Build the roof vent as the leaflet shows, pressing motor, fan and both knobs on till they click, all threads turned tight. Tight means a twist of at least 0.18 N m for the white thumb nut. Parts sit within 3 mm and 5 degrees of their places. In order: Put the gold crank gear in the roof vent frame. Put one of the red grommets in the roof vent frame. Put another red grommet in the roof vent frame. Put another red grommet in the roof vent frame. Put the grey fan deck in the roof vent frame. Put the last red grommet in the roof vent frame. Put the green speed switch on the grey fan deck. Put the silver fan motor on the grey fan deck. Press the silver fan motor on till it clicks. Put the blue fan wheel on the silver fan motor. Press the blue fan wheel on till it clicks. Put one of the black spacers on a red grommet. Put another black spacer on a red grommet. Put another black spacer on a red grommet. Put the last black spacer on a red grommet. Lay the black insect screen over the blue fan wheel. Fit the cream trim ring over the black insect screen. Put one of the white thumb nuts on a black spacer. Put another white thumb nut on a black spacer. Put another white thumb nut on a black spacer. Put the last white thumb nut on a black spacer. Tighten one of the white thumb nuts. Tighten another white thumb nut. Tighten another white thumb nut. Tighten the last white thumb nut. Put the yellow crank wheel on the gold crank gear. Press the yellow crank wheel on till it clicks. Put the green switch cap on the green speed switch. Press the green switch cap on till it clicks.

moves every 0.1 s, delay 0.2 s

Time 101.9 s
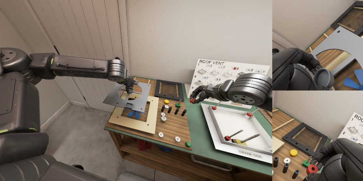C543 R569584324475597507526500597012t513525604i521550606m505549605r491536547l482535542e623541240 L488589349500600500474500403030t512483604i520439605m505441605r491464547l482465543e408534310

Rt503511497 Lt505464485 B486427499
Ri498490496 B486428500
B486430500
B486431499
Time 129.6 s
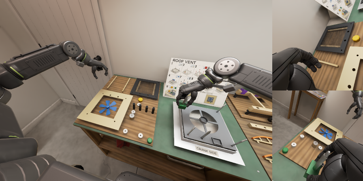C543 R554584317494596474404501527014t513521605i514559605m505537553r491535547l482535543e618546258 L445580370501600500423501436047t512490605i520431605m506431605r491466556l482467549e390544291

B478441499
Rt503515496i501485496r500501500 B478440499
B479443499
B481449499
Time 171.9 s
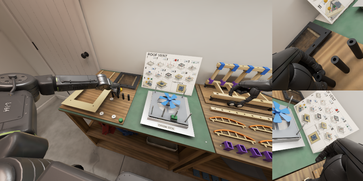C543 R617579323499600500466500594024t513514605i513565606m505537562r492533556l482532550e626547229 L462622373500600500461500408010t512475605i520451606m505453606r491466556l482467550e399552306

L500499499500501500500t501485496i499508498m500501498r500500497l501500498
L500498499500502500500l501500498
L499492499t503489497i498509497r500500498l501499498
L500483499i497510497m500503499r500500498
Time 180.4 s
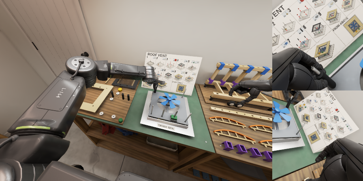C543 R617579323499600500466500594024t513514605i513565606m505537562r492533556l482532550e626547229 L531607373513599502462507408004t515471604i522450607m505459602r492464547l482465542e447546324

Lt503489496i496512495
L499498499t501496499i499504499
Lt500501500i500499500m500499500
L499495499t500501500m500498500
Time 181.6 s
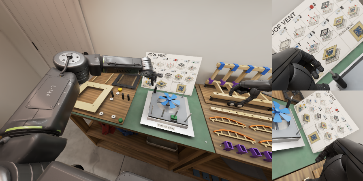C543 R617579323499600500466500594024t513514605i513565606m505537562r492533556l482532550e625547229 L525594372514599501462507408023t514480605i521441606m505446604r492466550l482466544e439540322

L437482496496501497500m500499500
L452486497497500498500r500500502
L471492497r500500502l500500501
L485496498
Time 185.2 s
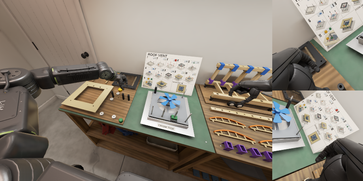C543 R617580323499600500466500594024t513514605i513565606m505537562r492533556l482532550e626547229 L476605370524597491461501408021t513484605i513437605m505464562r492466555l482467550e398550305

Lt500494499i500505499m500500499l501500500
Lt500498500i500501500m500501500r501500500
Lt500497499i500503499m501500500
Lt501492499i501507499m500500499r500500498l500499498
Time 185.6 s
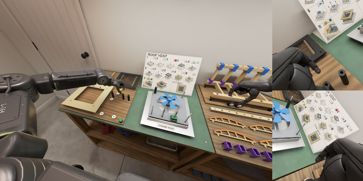C543 R617580323499600500466500594024t513514605i513565606m505537562r492533556l482532550e626547229 L473612370524596490461500408016t513481605i513441605m505463562r491466555l482467550e398552305

Lt500498500i500501500m500499500r500501500l500499500
L500501499t499501501i499498501r500500501l500500501
L500509499500500501500t499503501m500500501r500500501l500500501
L499518499
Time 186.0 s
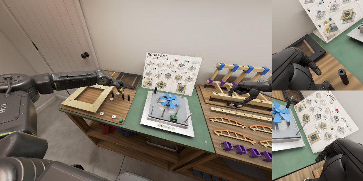C543 R617580323499600500466500594024t513514605i513565606m505537562r492533556l482532550e626547229 L473612370524596490461500408009t513476604i514445604m505463561r492466555l482467549e398552305

L499524499
L499525499
L499518499
L499510499500499500500
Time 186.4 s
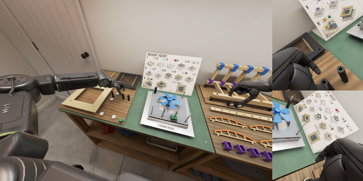C543 R617580323499600500466500594024t513514605i513565606m505537562r492533556l482532550e626547229 L473616370524597490461500408013t512479605i513442605m505463562r492466556l482467550e398553306

hold
hold
hold
hold
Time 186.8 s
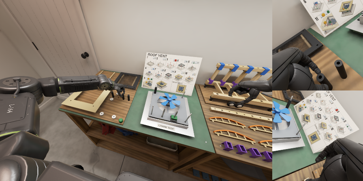C543 R617580323499600500466500594024t513514605i513565606m505537562r492533556l482532550e626547229 L473621370524597490462500408013t512479605i513442605m505463562r492466556l482467550e399555306

L500500499t500493500i500505500
L500501499
L500502499i500505500
Lt500494500i500506500
L500501499t500498500i501506500
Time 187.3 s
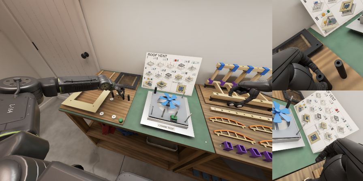C543 R617580323499600500466500594024t513514605i513565606m505537562r492533556l482532550e626547229 L473622370523597490462500408005t513473605i513446605m505463562r492466556l482467550e399555306

L500501499t501496499i501504499
Lt501491497i501507497m500500498r500500498l500500498
Lt501489496i501508497m500500497l501500498
Lt501488496i502510497r500500497
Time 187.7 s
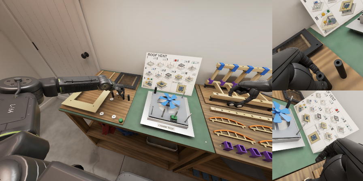C543 R617580323499600500466500594024t513514605i513565606m505537562r492533556l482532550e626547229 L473622370524597490462500408004t513473605i513448606m505463562r492466555l482467550e399555307

Li502510497m500500497l501500498
Lt501490497m500500497r500500498
Lr500500498l500500498
hold
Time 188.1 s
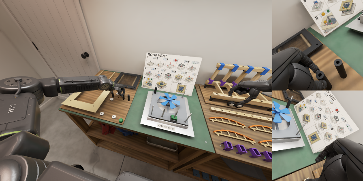C543 R617580323499600500466500594024t513514605i513565606m505537562r492533556l482532550e626547229 L473622370524597490462500408003t513471604i514448605m505463558r492466552l483467547e399555307

Li501510497m500500497r500500498l500500498
L500499499
L500489499r500500498l500499498
L500476498m500500498r500499498e498489497
L505458494e496482496
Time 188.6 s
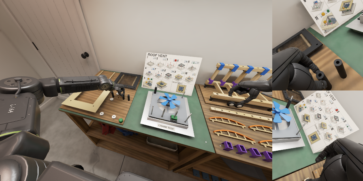C543 R617580323499600500466500594024t513514605i513565606m505537562r492533556l482532550e626547229 L473622370523597490462500408003t513471605i513448605m506463555r492467550l482467545e399555307

L512445487t500494498i500506498m500499499l500499499
L525443474500501499500t500496499i500504499m500500501r499499500l500500501
L538448462m500500502r500499501
L548457452t501494499i501505499
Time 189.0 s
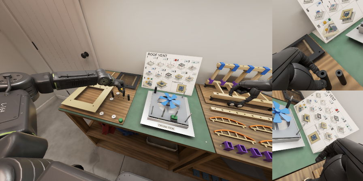C543 R617579323499600500466500594024t513514605i513565606m505537562r492533556l482532550e626547229 L476607367524597490462500408001t513470604i513449605m506463553r492466548l482465543e398549305

L554463447t501493498i501507498e519480512
L556468445t501492498i501508498e526479516
L557469444i501509497m500500499r499500499l500500499e533478519
L557470443t501492497r499499498e538476520
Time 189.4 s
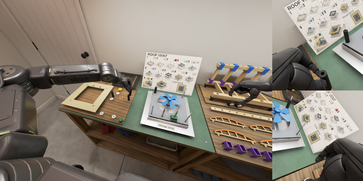C543 R617579323499600500466500594024t513514605i513565606m505537562r492533556l482532550e626547229 L490596354524597490461500408001t513469604i513449605m506463555r492465549l482466545e400545306

L557470444t501491497i502510497m500499498l500499499e543474520
L554473446l500499499
L549477451
L536491463
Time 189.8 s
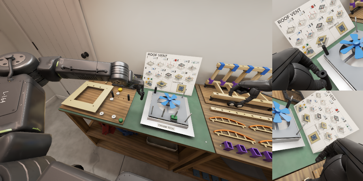C543 R617579323499600500466500594024t513514605i513565606m505537562r492533556l482532550e626547229 L510585335524597490461500408001t513469604i514450605m506462553r491464548l481465543e414536314

L523504476
L510510488
Lt501492498i501507498
Lt500495499i500505499m500500501
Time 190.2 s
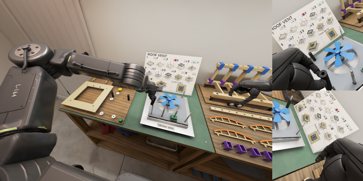C543 R617579323499600500466500594024t513514605i513565606m505537562r492533556l482532550e625547229 L519584326524597490461500408001t513469604i514450605m506462553r491464547l481465543e423532317

Li500504499m500501502r500501502l501501501
Li500505498m500501503l501501502
Lr500501502
hold
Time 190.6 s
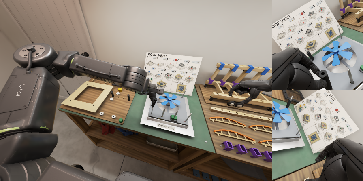C543 R617579323499600500466500594024t513514605i513565606m505537562r492533556l482532550e626547229 L520585326524597490461500408001t513470605i513449606m506463555r491465549l482465544e425533317

L498499500500500497500
L497499500500500494500
L495499501500500491500
L494499502500500489500
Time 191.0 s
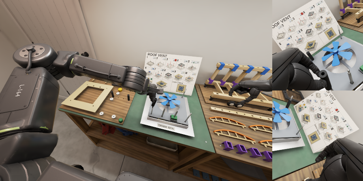C543 R617579323499600500466500594024t513514605i513565606m505537562r492533556l482532550e626547229 L520585326525596490461500408001t513470605i513449605m506463556r491465550l482466545e424534317

L494499502500500489500
L495499501500500490500
hold
L498499500
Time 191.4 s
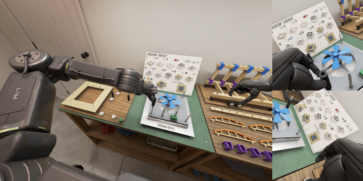C543 R617579323499600500466500594024t513514605i513565606m505537562r492533556l482532550e626547229 L519585326537592490461505408001t513470605i513449605m506463556r491465550l482466545e418538316

hold
hold
hold
L499501500497500500500
L499502501495500500500e501498500
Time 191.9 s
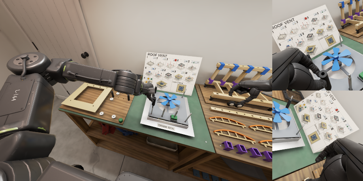C543 R617579323499600500466500594024t513514605i513565606m505537562r492533556l482532550e626547229 L519585327539591490461506408001t513470605i513449605m506463556r491465550l482466545e416539316

L499504501495500501500e501497500
L499505500
L499506499
L499506499
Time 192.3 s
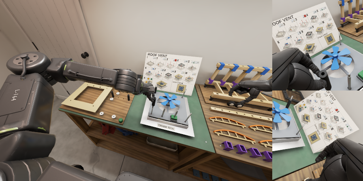C543 R617579323499600500466500594024t513514605i513565606m505537562r492533556l482532550e626547229 L519586327539591485461502408001t513470605i513449605m506463556r491465550l482466545e417539316

L499505499
hold
hold
hold
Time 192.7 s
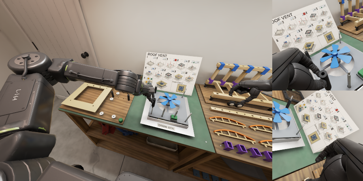C543 R617579323499600500466500594024t513514605i513565606m505537562r492533556l482532550e626547229 L519587327538591485461501408001t513470605i513449605m506463556r491465550l482466545e417539316

L499500499
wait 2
L499508499
L499519499
L499532499
L499542499
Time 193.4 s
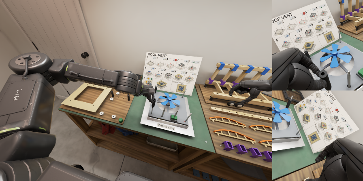C543 R617579323499600500466500594024t513514605i513565606m505537562r492533556l482532550e626547229 L519589327538591485461501408001t513470605i513449605m506463556r491465550l482466545e417541316

L499543499
L499540499e504524504
Re500498502 L499528499e503517502
Le502507502
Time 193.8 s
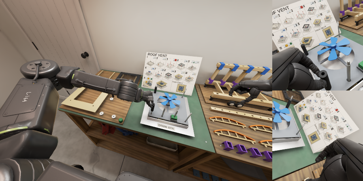C543 R617579323499600500466500594024t513514605i513565606m505537562r492533556l482532550e626547229 L519601327538591485461501408001t513470605i513449605m506463556r491465550l482466545e418549318

Re500498501
hold
hold
hold
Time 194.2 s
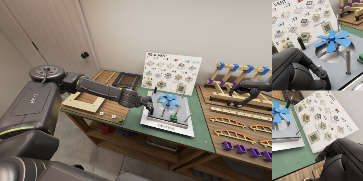C543 R617580323499600500466500594024t513514605i513565606m505537562r492533556l482532550e626548229 L519607327538591485461501408001t513470605i513449605m506463556r491465550l482466545e419552318

hold
R509498492500503500500 Lt501495498i500504499m500500501r500500501l500500501
R518498485500506499500 L499498499t500498500i500502500
R526498480500508499500 L499498499t500501500i500499500m500500499r500500499l500500499
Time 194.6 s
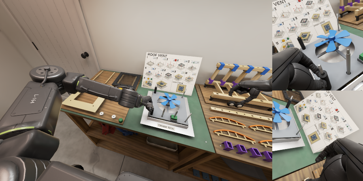C543 R617579323499600500466500594024t513514605i513565606m505537562r492533556l482532550e626548229 L519607327538591485461501408001t513470605i513449605m506463556r491465550l482466545e419551318

R526498480500508499500 L499496499m500500499r500500499l500500499
R519498485 L499487499t500502500i500498500
L497477500t500502500i500498500
L489468506500501500500t500505500i500496500m500500501e486477492
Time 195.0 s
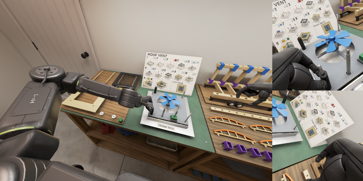C543 R625579318500600500473500596024t513514605i513565606m505537562r492533556l482532550e626549223 L519606327538591485461501408003t513471605i513448605m506463556r491465550l482466545e418551318

L478467515500503501500t500509500i499493500m500500502r500500502l500500501
R499499499 L461478527501505502500t500507500i499495500m500499503r500500503l500500502
L447492537502506503500i500497500m500499503r500500503l501501504
L437504544502507503500m499499503r500500503
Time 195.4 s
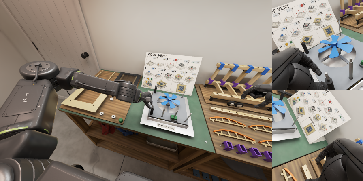C543 R627579317500600500475500597024t513514605i513565606m505537562r492533556l482532550e626549222 L515597329537591485460501408012t512477605i513443606m506463557r491465550l481466545e412544315

L433510548502507504500e459504471
L432513549502507504500l500500501
L432513549503507504500m500500501r500500501l500500501
L432513549503508504500
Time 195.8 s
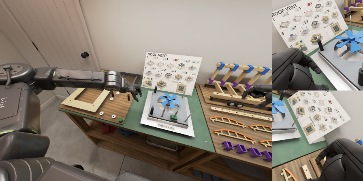C543 R627579317500600500475500597024t513514605i513565606m505537562r492533556l482532550e627549223 L500597341534593484454501411016t512480605i513441606m505462560r491465554l482467549e402545308

L432512549503508505500
L432513549503508505500m500501501r500501501
L433513548503507505500
L436513545503507504500e501509502
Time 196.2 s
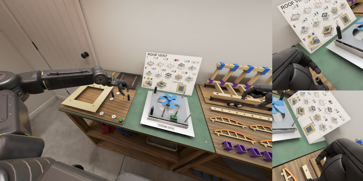C543 R627579317500600500475500597024t513514605i513565606m505537562r492533556l482532550e627549223 L479602357528594483447501415016t512480605i513441606m505462561r491465555l482467549e393548301

L442514540503507504500m500500501
L457518529m500500501
L474521518
L488517508
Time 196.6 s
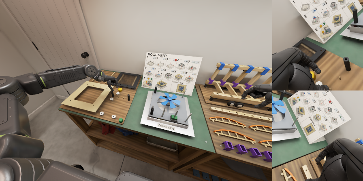C543 R627579317500600500475500597024t513514605i513565606m505537562r492533556l482532550e627549222 L456607373523596484440500420015t512480605i513441606m505463562r491466555l482467550e393552300

hold
hold
L500501499
hold
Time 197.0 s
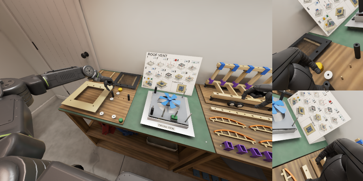C543 R627579317500600500475501597024t513514605i513565606m505537562r492533556l482532550e627549222 L452612376521596484439500421015t512480605i513441606m505463562r491466555l482467550e394554301

hold
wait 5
L500508498t500499500i499502500
L500517498500501500500
L500524498i500501500
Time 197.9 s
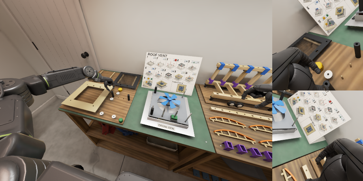C543 R627579317500600500475500597024t513514605i513565606m505537562r492533556l482532550e627549222 L452612376521597484439500421015t512480605i513441606m505463562r491466555l482467550e394554301

L500524498
L500518499500500501500
hold
hold
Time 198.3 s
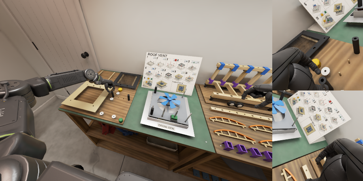C543 R627579317500600500475501597024t513514605i513565606m505537562r492533556l482532550e627549222 L452619376521596484438500421014t512479605i513442606m505463562r491466555l482467550e395557302

hold
hold
L500500499t500496500i500504500
L499501499500500499500t500494500i500506500
Lt500494500i500506500
